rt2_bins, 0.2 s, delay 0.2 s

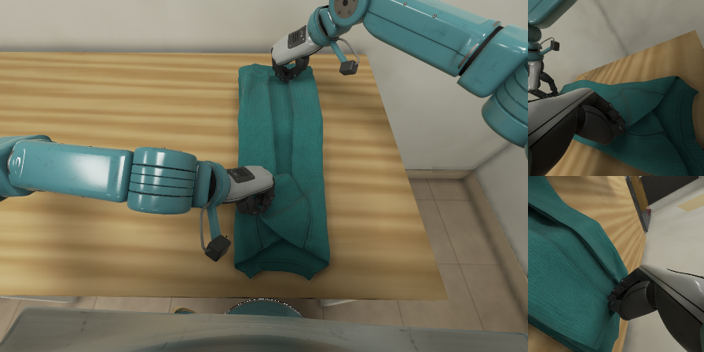R 671 -35 890, 38 -9 -92, 7 100 -7, 0, tips 16 47 121, 21 56 125, 5 46 121. L 347 25 838, -7 -7 -99, -72 69 0, 0, tips 16 -45 122, 22 -56 126, 5 -52 123. Base. Camera 168 3 1268, 51 2 -86, 5 -100 0

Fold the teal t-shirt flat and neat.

0 128 130 128 128 128 128 255 125 102 139 129 147 136 127 139 132 126 129 128 128 128 128 255 125 154 140 129 110 136 127 118 132 128 128 128
